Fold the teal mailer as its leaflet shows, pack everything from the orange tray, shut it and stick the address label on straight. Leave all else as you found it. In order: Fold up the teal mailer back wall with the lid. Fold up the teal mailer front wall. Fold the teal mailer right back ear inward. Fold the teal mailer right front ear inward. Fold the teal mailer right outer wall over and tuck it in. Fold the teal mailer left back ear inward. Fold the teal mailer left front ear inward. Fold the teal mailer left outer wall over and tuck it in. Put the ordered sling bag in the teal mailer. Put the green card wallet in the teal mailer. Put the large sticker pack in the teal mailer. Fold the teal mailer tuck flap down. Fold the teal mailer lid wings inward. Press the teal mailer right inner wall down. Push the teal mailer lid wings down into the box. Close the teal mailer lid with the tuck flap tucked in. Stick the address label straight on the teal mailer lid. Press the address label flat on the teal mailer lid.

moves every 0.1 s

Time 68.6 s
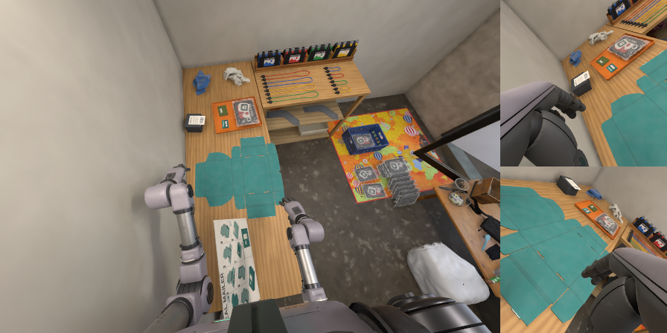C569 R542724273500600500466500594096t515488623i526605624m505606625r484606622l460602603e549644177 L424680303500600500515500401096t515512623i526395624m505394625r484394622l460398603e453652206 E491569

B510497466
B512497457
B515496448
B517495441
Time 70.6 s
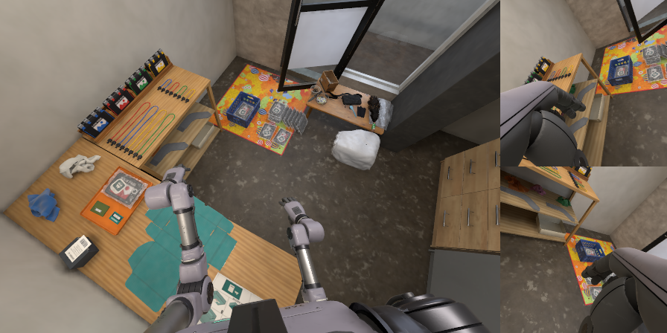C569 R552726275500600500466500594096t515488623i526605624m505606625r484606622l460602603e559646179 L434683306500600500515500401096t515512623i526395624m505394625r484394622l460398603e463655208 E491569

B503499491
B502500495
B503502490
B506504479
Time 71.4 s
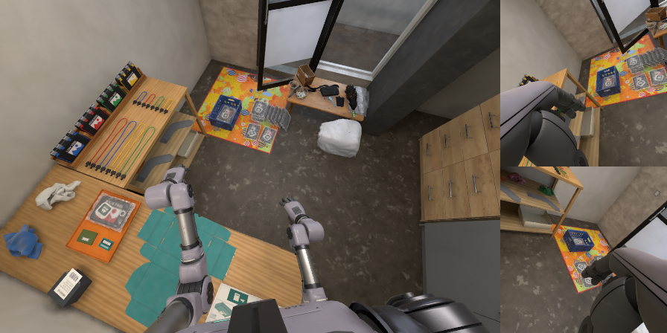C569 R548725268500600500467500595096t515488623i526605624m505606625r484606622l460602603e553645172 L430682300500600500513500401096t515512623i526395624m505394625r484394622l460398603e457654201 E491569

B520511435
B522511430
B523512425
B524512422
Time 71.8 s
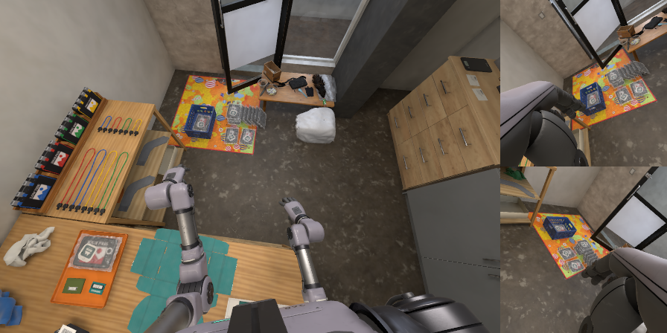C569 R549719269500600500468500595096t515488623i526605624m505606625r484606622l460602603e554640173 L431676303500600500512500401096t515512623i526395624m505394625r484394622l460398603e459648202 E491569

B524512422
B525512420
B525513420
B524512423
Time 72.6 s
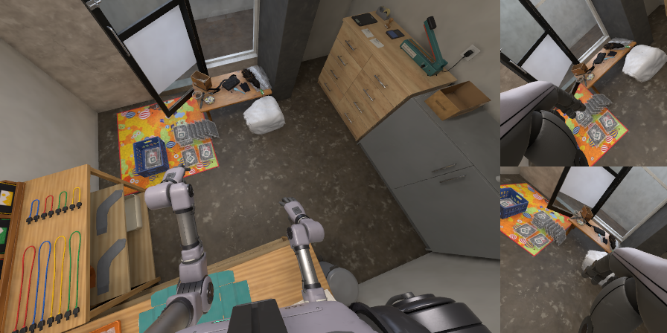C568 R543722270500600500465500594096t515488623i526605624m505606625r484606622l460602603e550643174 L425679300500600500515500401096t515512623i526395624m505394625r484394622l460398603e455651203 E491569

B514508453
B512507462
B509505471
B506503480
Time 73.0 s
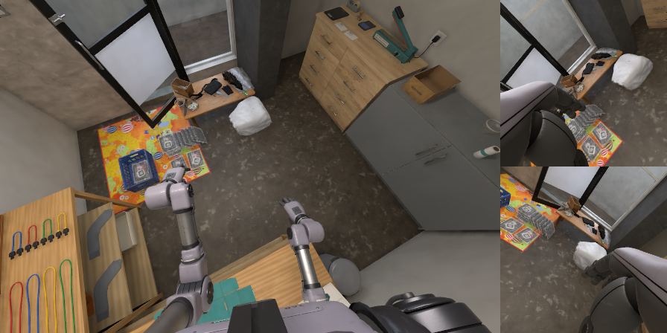C569 R544726274500600500464500593096t515488623i526605624m505606625r484606622l460602603e552646178 L425683303500600500516500401096t515512623i526395624m505394625r484394622l460398603e456655206 E491569

B503501491
B500502495
B500504490
B500507480
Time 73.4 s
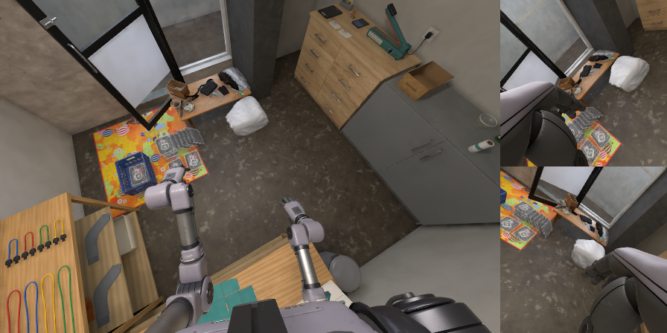C569 R546723271500600500465500594096t515488623i526605624m505606625r484606622l460602603e553643176 L427680301500600500515500401096t515512623i526395624m505394625r484394622l460398603e457652204 E491569

B501510469
B501513460
B501516451
B502518444
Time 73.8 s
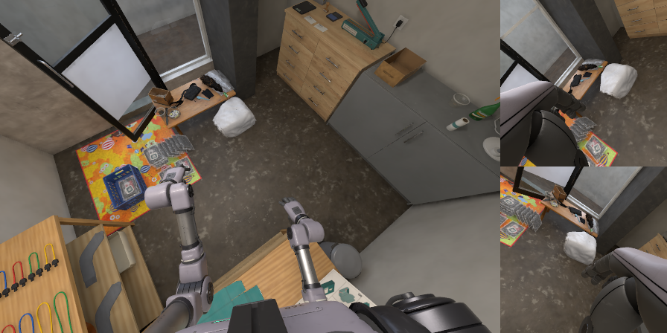C569 R546723271500600500466500594096t515488623i526605624m505606625r484606622l460602603e553643176 L428680302500600500514500401096t515512623i526395624m505394625r484394622l460398603e457652204 E491569

B502520437
B503522430
B503523427
B503525423
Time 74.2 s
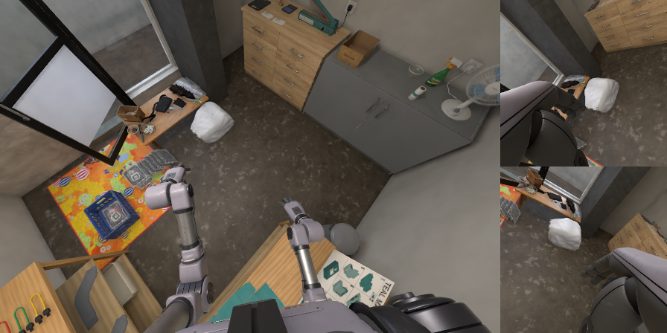C569 R548724272500600500467500595096t515488623i526605624m505606625r484606622l460602603e554644177 L430681304500600500513500401096t515512623i526395624m505394625r484394622l460398603e459653205 E491569

B503525422
B503526419
B503525420
B503525422
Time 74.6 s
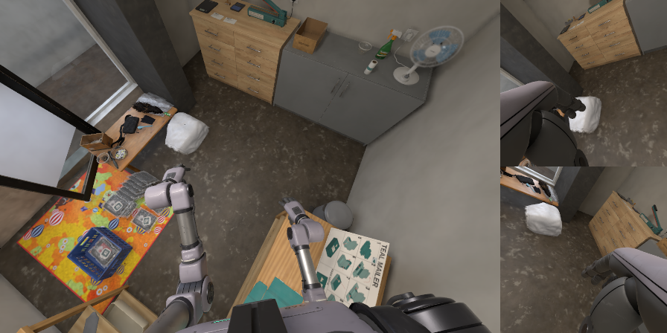C568 R549724275500600500467500594096t515488623i526605624m505606625r484606622l460602603e557644181 L432681307500600500514500401096t515512623i526395624m505394625r484394622l460398603e461653208 E491569

B503523426
B502523428
B502521434
B502519441
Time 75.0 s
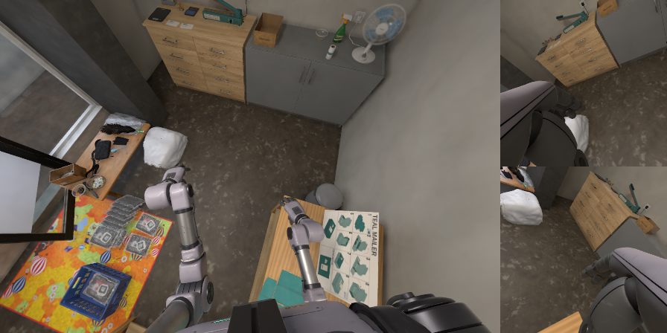C569 R544727266500600500467500594096t515488623i526605624m505606625r484606622l460602603e551648171 L426684298500600500514500401096t515512623i526395624m505394625r484394622l460398603e455656200 E491569

B502517448
B501514457
B501511465
B500508475
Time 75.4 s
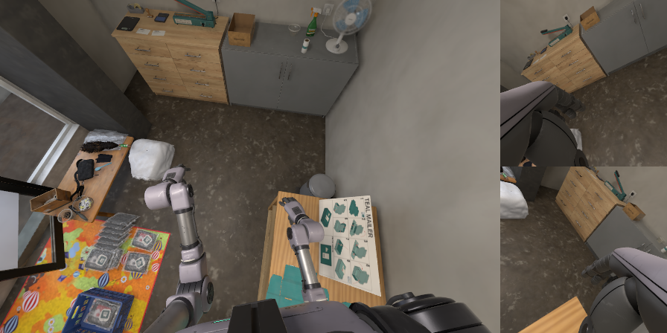C569 R549727271500600500466500594096t515488623i526605624m505606625r484606622l460602603e555648175 L431684302500600500514500401096t515512623i526395624m505394625r484394622l460398603e460656205 E491569

B500505485
B500501494
B499500494
B497500486
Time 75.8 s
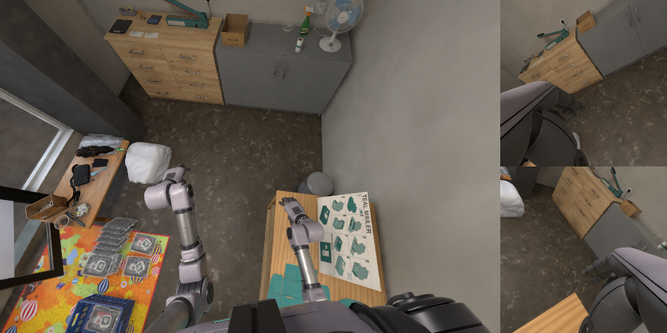C569 R549727271500600500466500594096t515488623i526605624m505606625r484606622l460602603e555648175 L431684302500600500515500401096t515512623i526395624m505394625r484394622l460398603e460656204 E491569

B494501475
B492501464
B490501455
B489502448
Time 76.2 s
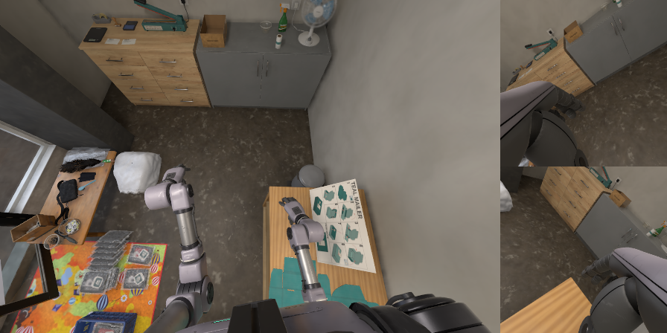C568 R553721273500600500465500594096t515488623i526605624m505606625r484606622l460602603e560642179 L435678303500600500515500401096t515512623i526395624m505394625r484394622l460398603e464650206 E491569

B487502440
B486502435
B485502429
B484503424
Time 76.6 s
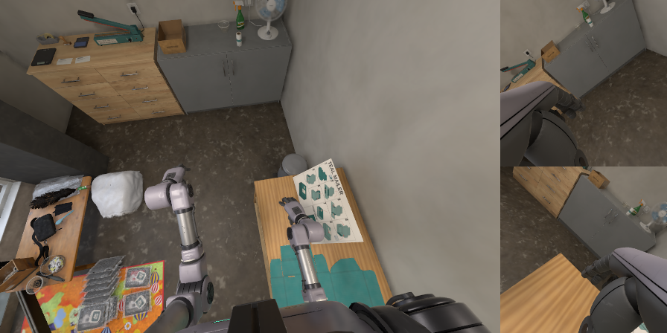C568 R551720269500600500469500595096t515488623i526605624m505606625r484606622l460602603e555640175 L434677303500600500511500401096t515512623i526395624m505394625r484394622l460398603e459649205 E491569

B483503421
B482503420
B482503420
B483503420
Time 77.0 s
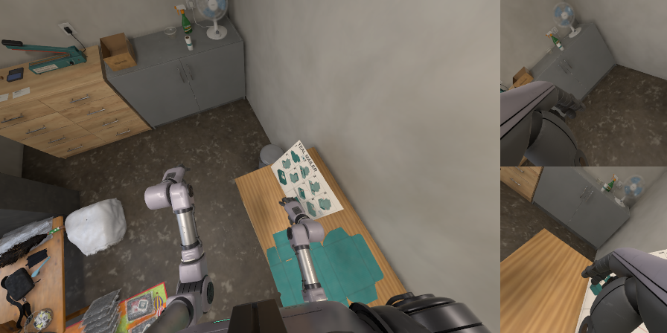C568 R548723271500600500467500594096t515488623i526605624m505606625r484606622l460602603e553643177 L430680303500600500513500401096t515512623i526395624m505394625r484394622l460398603e457651205 E491569

B484503423
B484502426
B485502431
B487502437
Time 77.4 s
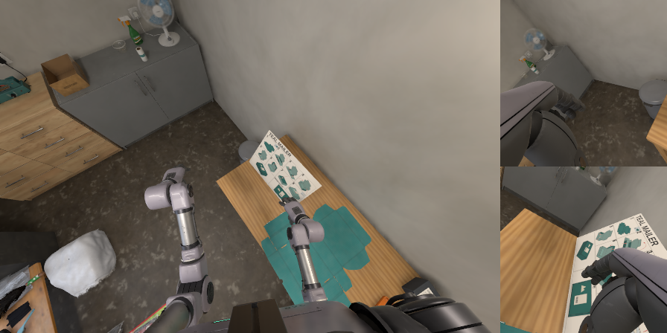C568 R554723273500600500468500595096t515488623i526605624m505606625r484606622l460602603e558643178 L437680306500600500512500401096t515512623i526395624m505394625r484394622l460398603e463651208 E491569

B489502445
B490501454
B491501462
B493501471
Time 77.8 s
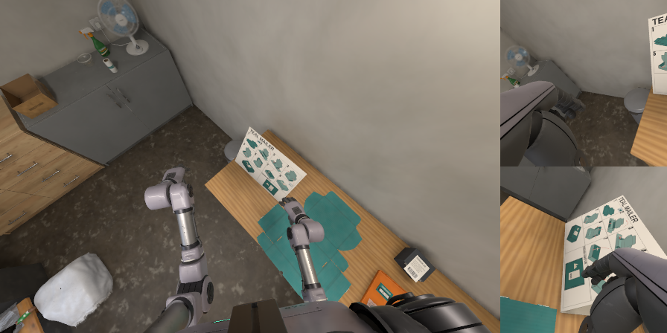C568 R549725273500600500465500594096t515488623i526605624m505606625r484606622l460602603e555646178 L430682303500600500515500401096t515512623i526395624m505394625r484394622l460398603e460654206 E491569

B496501480
B498500491
B500499495
B501497490
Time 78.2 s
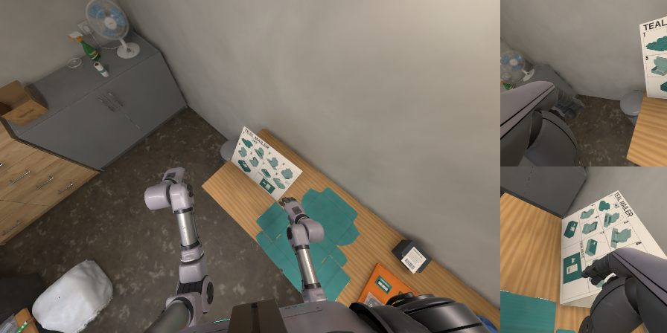C569 R548724270500600500465500594096t515488623i526605624m505606625r484606622l460602603e555645174 L430681299500600500515500401096t515512623i526395624m505394625r484394622l460398603e459653202 E491569

B502494479
B503491469
B504488459
B504485451
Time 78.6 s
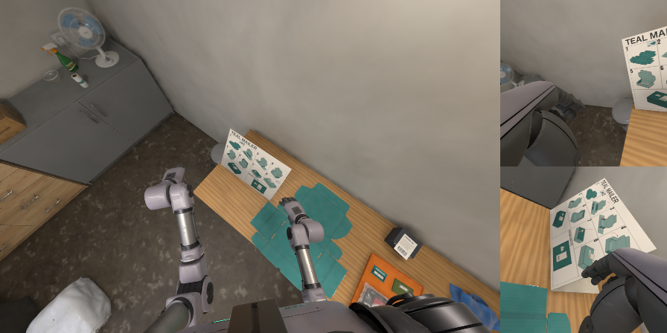C569 R547723272500600500467500594096t515488623i526605624m505606625r484606622l460602603e552643176 L430680304500600500513500401096t515512623i526395624m505394625r484394622l460398603e456652205 E491569

B504483443
B505482437
B505480430
B506478425
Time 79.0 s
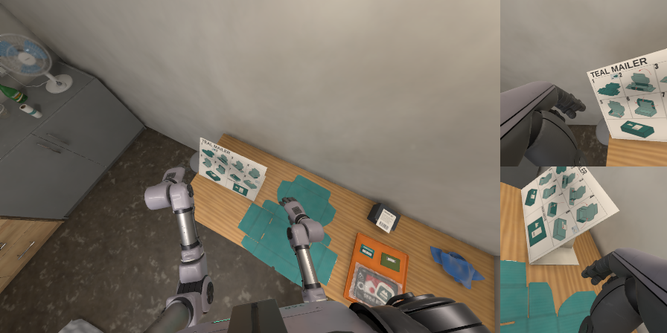C569 R552723272500600500467500594096t515488623i526605624m505606625r484606622l460602603e556643176 L434679304500600500513500401096t515512623i526395624m505394625r484394622l460398603e460651205 E491569

B506477422
B506477421
B506476419
B506477420
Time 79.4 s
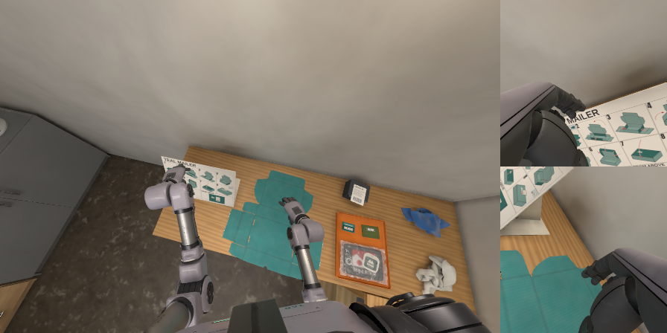C570 R550725267500600500468500595096t515488623i526605624m505606625r484606622l460602603e554645172 L433682300500600500513500401096t515512623i526395624m505394625r484394622l460398603e458653201 E491569

B505478423
B505478427
B505479431
B505481435
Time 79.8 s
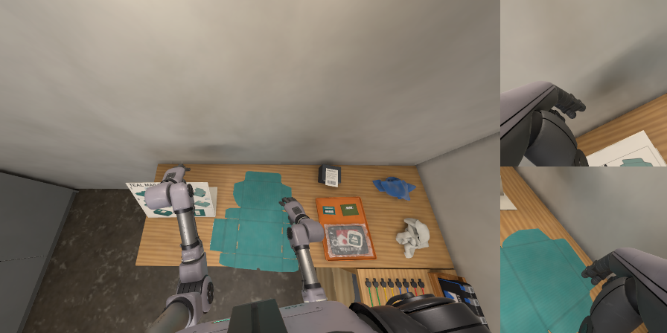C569 R549724275500600500467500594096t515488623i526605624m505606625r484606622l460602603e553645179 L431681307500600500513500401096t515512623i526395624m505394625r484394622l460398603e458653207 E491569

B505483441
B504486449
B503488457
B503490467
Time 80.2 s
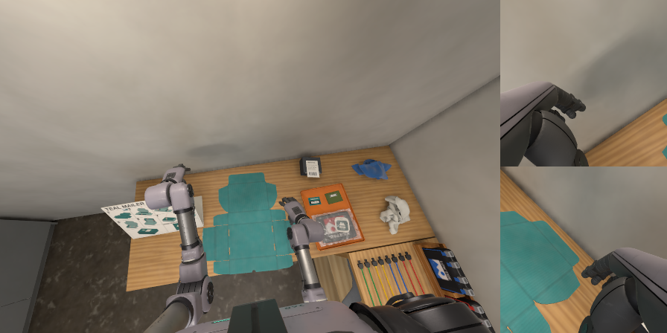C569 R546720270500600500466500594096t515488623i526605624m505606625r484606622l460602603e551640174 L428677301500600500514500401096t515512623i526395624m505394625r484394622l460398603e456649203 E491569

B502493477
B501496486
hold
hold
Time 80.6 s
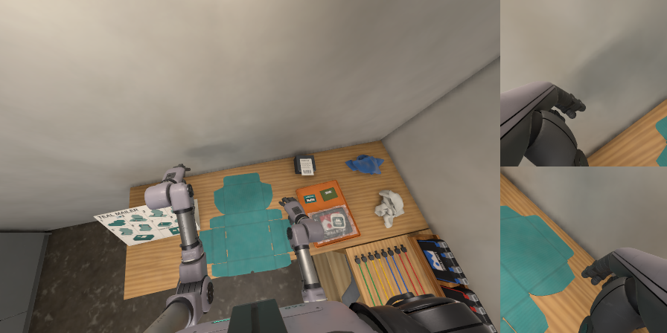C568 R548723274500600500464500593096t515488623i526605624m505606625r484606622l460602603e556643178 L429680302500600500517500401096t515512623i526395624m505394625r484394622l460398603e460652206 E491569

B500500500
R500503500e500503500 L500503500e500503500
R500510500e500510500 L500510500e500510500
R500517500e500517500 L500518500e500517500
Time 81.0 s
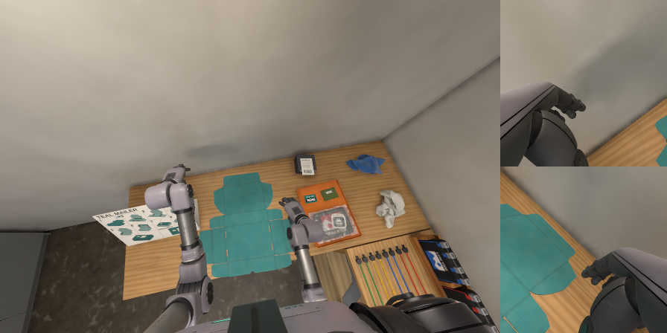C569 R547727273500600500466500594096t515488623i526605624m505606625r484606622l460602603e553646177 L429683304500600500515500401096t515512623i526395624m505394625r484394622l460398603e458654207 E491569

R500523500e501521501 L500523500e500520499
R500526500e501522502 L500526500e500521499
R500523500e501521501 L500523500e500521499
R500521500e501521500 L500521500e501520500
